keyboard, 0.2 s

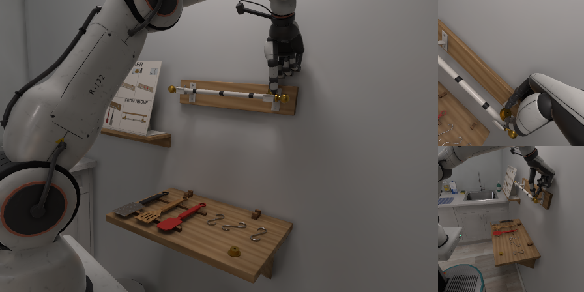R 171 -15 919, 1 100 0, 34 0 94, 7, tips 14 44 177, 28 81 178, 9 63 99, -14 58 89, -31 58 80. Base. Camera 448, 1 20 98, 100 -7 0

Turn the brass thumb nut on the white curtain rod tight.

> x7 thumb 2 1 -1 index -2 0 0
